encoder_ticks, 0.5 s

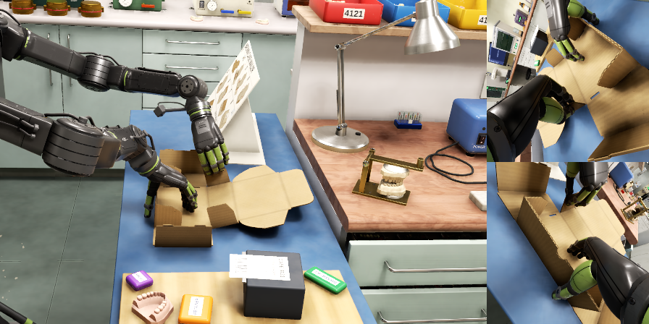R joints 80 29 -108 101 39 -53 70, 495 -45 17, 1 -4 -100, 91 41 -1, 89, tips 15 -6 125, 21 97 125, 4 98 125, -13 98 122, -28 98 105. L joints 59 24 -56 64 82 -62 -72, 611 96 54, 33 1 -94, -1 100 0, 0, tips 14 -39 124, 23 -51 125, 4 -52 125, -13 -52 122, -28 -50 109. Torso joints 439. Base. Camera 457 -1359 778, 15 89 -43, 99 -13 8
2953,2373,820,3193,2486,1446,2841,89,15,-6,125,21,97,125,4,98,125,-13,98,122,-28,98,105,2717,2319,1415,2772,2977,1348,1229,0,14,-39,124,23,-51,125,4,-52,125,-13,-52,122,-28,-50,109,439,0,0,2048

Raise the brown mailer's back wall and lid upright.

2949,2356,806,3153,2544,1460,2803,91,14,-2,124,21,98,125,5,110,126,-13,98,122,-28,98,106,2594,2425,1409,3027,2790,1552,1301,0,22,-71,107,20,-34,116,5,-45,121,-11,-45,118,-28,-50,109,439,0,0,2048
